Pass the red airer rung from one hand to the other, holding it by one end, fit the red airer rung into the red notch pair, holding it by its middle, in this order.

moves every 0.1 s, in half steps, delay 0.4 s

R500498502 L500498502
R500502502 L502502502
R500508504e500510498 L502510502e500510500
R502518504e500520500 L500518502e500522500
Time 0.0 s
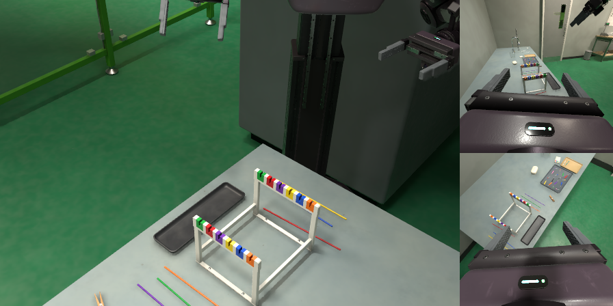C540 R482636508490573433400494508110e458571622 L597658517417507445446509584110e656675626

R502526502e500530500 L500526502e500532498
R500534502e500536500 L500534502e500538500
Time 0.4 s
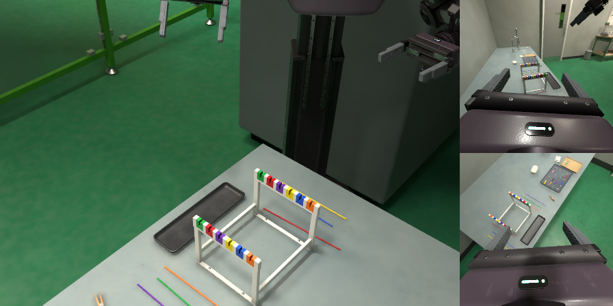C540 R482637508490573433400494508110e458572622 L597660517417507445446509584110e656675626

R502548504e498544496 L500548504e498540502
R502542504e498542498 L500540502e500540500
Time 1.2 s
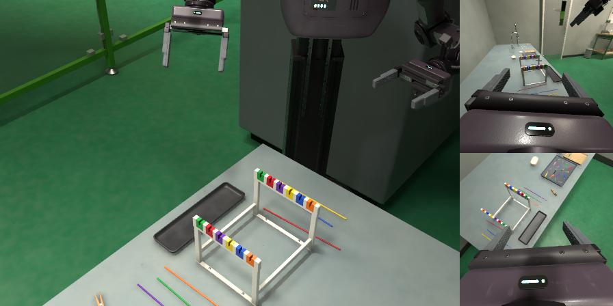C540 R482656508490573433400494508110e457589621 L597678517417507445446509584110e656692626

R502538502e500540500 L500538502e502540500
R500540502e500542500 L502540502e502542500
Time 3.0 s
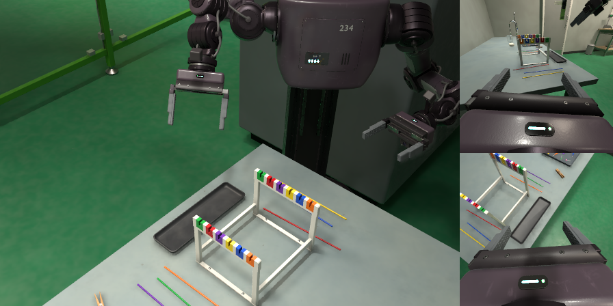C540 R482695508490573433400494508110e457629621 L597718517417507445446509584110e656733626

hold
hold
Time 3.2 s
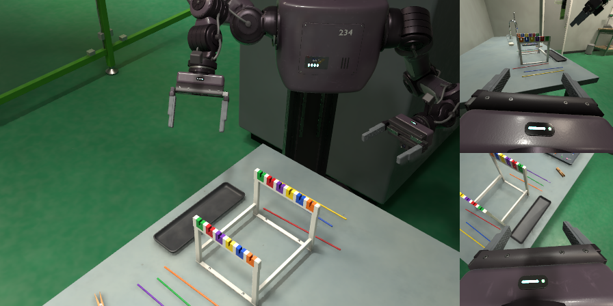C540 R482697508490573433400494508110e458632622 L597719517417507445446509584110e656736626

Le517492504
Le545472509
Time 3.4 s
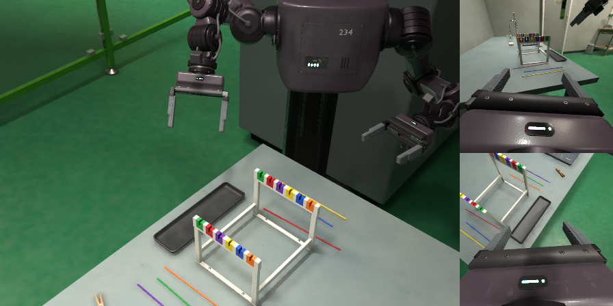C540 R482696508490573433400494508110e458632622 L597719517417507445446509584110e656736626

Le564456510
Le565450508
Le565448504
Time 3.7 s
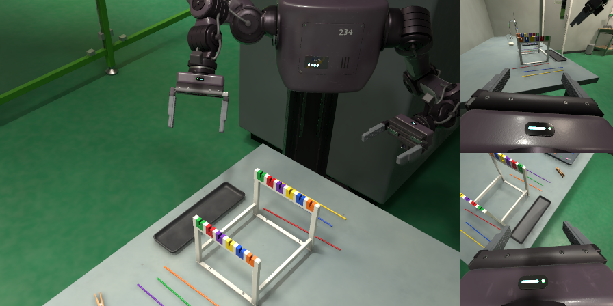C540 R482697508490573433400494508110e458632622 L597719517417507445446509584110e656736626

Le562444498
Le558442495
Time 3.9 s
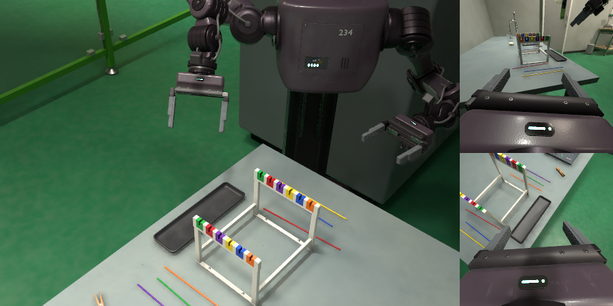C540 R482697508490573433400494508110e458632622 L597719517417507445446509584110e661733627

Le555442491
Le553440486
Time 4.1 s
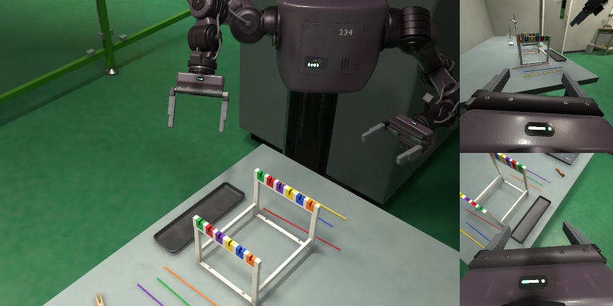C540 R482697508490573433400494508110e458632622 L597719517417507445446509584110e668727627

R506498501500498500460 L498500496500502498460e547452470
R518494496502492498460 L490500485499510494460e542476447
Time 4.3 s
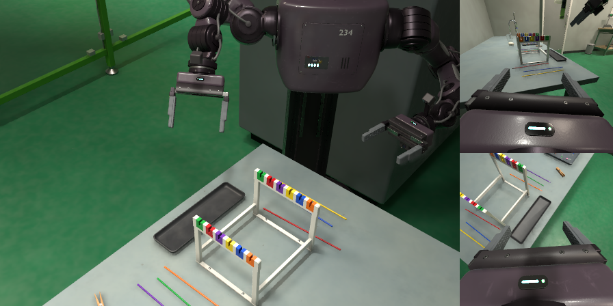C540 R482697508490573433400494508110e458632622 L597719517416507445446509584110e676721627

R529488488503486496460 L483502474501516490460
R538484483503480494500 L479502462500520486460
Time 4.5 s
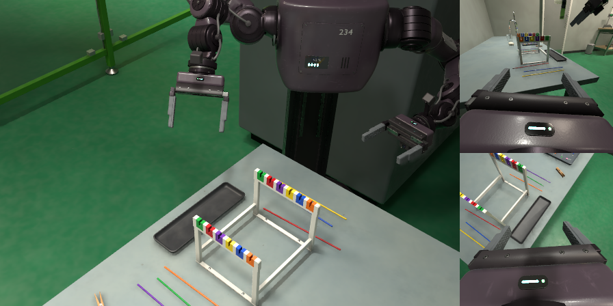C540 R482697508490573433400494508110e458632622 L597719517417507445446509584110e682715626

R544484483505478491500 L477502458500522484460
R540486485505480491460 L480502464500520486460e529460394
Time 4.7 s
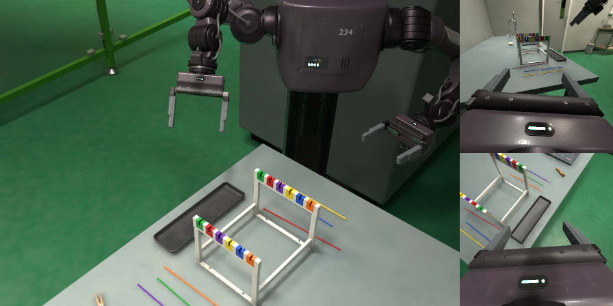C540 R482696508491573433400494507110e458632621 L597719516416508446447510584110e687709623

R533486490503484494460 L484502470501516488460e516466415
R529486492502486496465 L487502473501516488460e501492429
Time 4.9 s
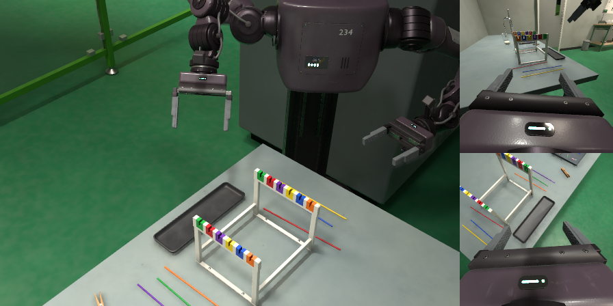C540 R485695507495574433400496502110e457632620 L595719513413511451453511587091e691708614

R529486490502484496500 L487502473501516488473
R529488490503484494500 L484502468501518488500
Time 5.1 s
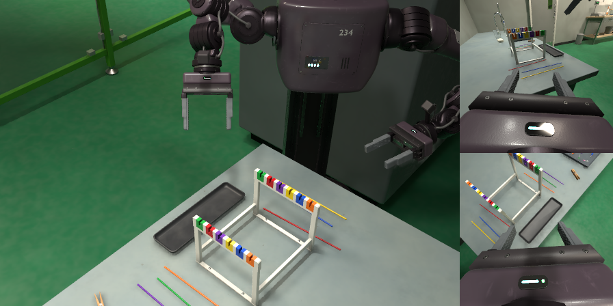C540 R490694504503576435400499494081e456632618 L592720508410517459461514591070e696705601

R529488490503486494500 L481500462502520486500
R527490491503486496500 L477500460502522484500
